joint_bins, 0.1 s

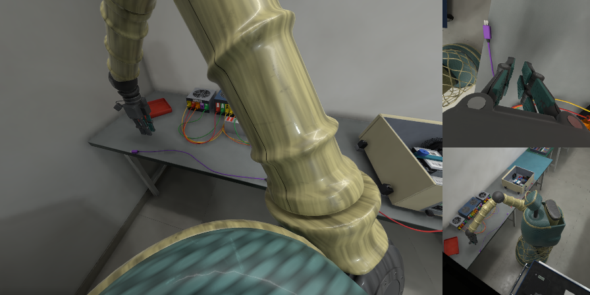R joints 143 -11 18 94 -3 -48 -29, 758 30 83, 0 0 -100, 79 -61 0, 18. Torso joints 478. Base. Head -27 46. Camera 121 -36 527, 62 -31 -72, -45 -89 0

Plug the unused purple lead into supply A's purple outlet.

128 126 133 130 125 131 123 40 128 128 128 128 128 128
